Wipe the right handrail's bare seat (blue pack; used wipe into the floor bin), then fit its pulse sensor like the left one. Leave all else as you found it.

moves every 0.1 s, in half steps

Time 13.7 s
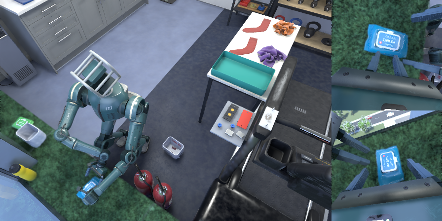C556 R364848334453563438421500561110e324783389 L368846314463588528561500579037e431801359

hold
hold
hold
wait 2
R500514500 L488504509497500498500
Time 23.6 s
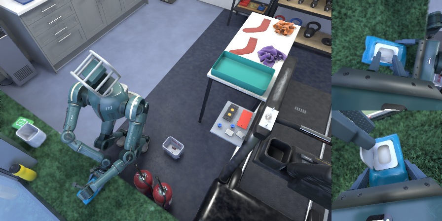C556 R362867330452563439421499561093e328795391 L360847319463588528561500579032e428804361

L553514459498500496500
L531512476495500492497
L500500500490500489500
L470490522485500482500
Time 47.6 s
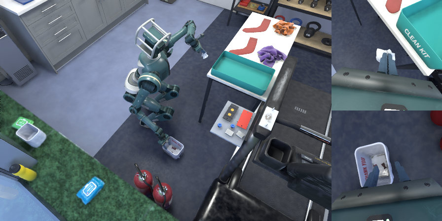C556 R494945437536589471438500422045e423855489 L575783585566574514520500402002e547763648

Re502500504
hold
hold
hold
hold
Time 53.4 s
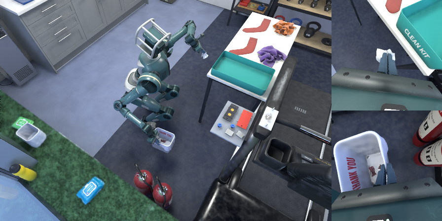C556 R475893422542588479457499410005e396829480 L575783585566574514520500402002e547763648

hold
hold
hold
R500500500501500498500
hold
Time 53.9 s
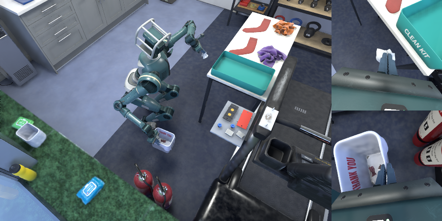C556 R475893422542588480457500410005e396830480 L575783585566574514520500402002e547763648

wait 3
R500500500
hold
R500496500 L500498500
R500490500e501488498 L500492500e503494499
R500482500e501480498 L500484500e503486499
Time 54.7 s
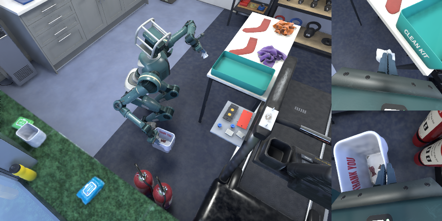C556 R475892422542588480457500410005e396829480 L575781585566574514520500402002e547763648

R500476500e501474498 L500478500e502478501
R500470500e501470498 L500470500e500472500
R500464500e501464498 L499464502e500464500
R500458500e500460500 L500458500e500458500
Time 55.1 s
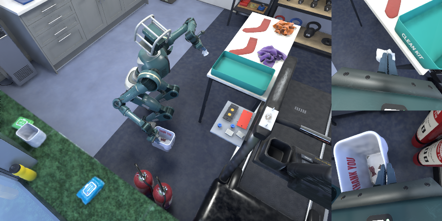C556 R475885422542588480457500410005e396822480 L574774585566574514520500402002e547757648

R500452500e498456499 L500454500e500456500
R500446500e498454499 L500448500e499454497
R500448500e498454499 L500450500e500454500
R501454503e498456499 L500454500e500456500
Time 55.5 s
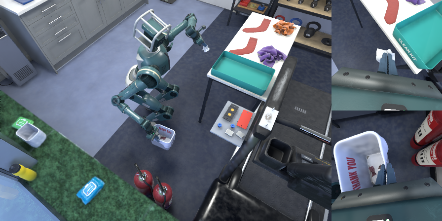C556 R475875421542588479457500410005e395813480 L574764585566574514520500402002e547747648

R501460503e501458498 L500460500e500460500
R500460500e501460498 L500460500e500460500
R500460500e501460498 L500462500e500460500
R500460500e500460500 L500460500e500460500
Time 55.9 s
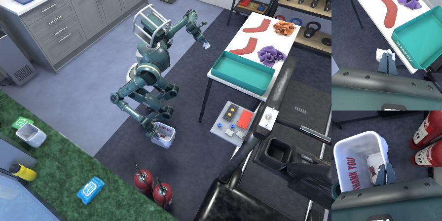C556 R475866422542588480457500410005e395804480 L574755585566574514520500402002e547738648

R500460500e500460500 L500462500e500460500
R500462500e500460500 L500462500e500462500
R500458500e500460500 L502460501e500462500
R500456500e500458500 L502458501e500460500
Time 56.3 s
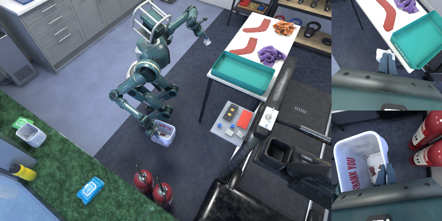C556 R475857421542588479457500410005e395796480 L575747585566574514520500402002e547730648

R499458502e500458500 L500460500e500458500
R499460502e500458500 L500462500e500460500
R500460500e501460498 L499460502e500460500
R500460500e501460498 L499460502e500460500
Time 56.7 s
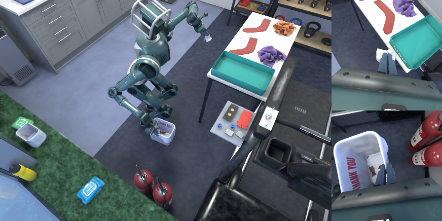C556 R475849421542588480457500410005e395787480 L575738585566574514520500402002e547721648

R500460500e501460498 L500460500e500460500
R500458500e500460500 L500460500e500460500
R500458500e500458500 L500458500e500458500
R502460501e500458500 L500460500e500460500
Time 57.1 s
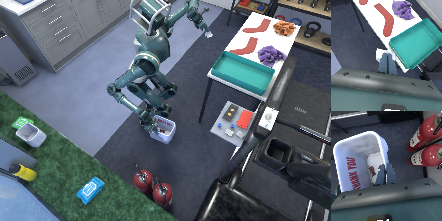C556 R475840421542588480457500410005e395778480 L575729585566574514520500402002e547713648

R502460501e501458498 L500460500e500460500
R500456500e498458499 L500458500e500458500
R500454500e500458500 L500456500e500458500
R499458502e500458500 L500460500e500460500
